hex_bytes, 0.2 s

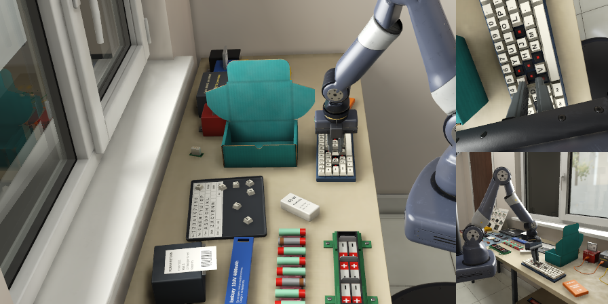R 212 1004 1531, 2 98 22, 100 0 -9, 15. Base. Camera 1057, -5 54 84, 100 9 0

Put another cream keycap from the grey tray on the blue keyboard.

7EA7FF8287F780181CE40800800800
